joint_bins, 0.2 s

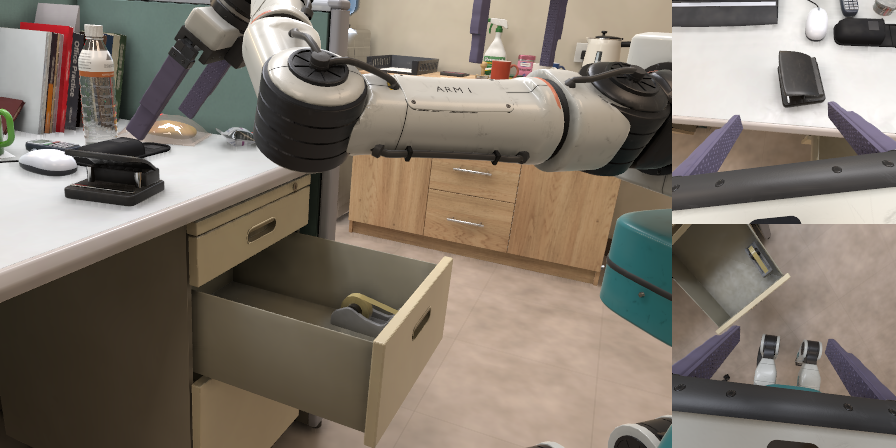R joints 129 -13 -94 43 -54 109 -119, 432 85 579, 0 0 -100, 0 -100 0, 128. L joints 118 92 -90 102 63 -99 -121, 414 641 481, 36 47 -81, 84 -55 6, 128. Torso joints 115. Camera -418 703 619, 88 -34 -33, -34 -94 6

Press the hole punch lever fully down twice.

128 128 128 128 128 128 128 255 128 130 129 134 127 126 131 255 128
